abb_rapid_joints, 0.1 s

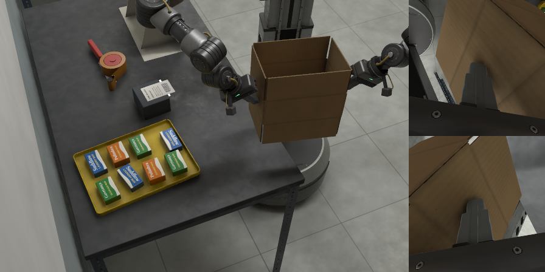R joints 83 52 -98 99 -58 29 144, 468 -240 257, -21 60 -77, -11 -80 -59, 0. L joints 64 31 -69 105 -70 4 165, 451 53 257, -17 -62 -77, 18 -79 59, 0. Torso joints 874. Base. Camera 1554 -484 1397, -64 5 -77, 9 100 -2
T_ROB_R: MoveAbsJ [83.4,51.5,-98.3,98.9,-57.7,28.7,143.5], vmax, fine, tool0;
T_ROB_R: g_MoveTo 0.0;
T_ROB_L: MoveAbsJ [64.0,31.0,-68.7,105.2,-70.3,4.1,165.1], vmax, fine, tool0;
T_ROB_L: g_MoveTo 0.0;
Set_torso [874.2];
Set_base [0.0,0.0,0.0];

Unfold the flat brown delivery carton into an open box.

T_ROB_R: MoveAbsJ [83.1,51.5,-98.1,99.1,-57.2,28.8,143.7], vmax, fine, tool0;
T_ROB_L: MoveAbsJ [63.8,30.8,-68.6,105.0,-69.8,4.1,164.9], vmax, fine, tool0;
Set_base [1.0,0.0,0.8];
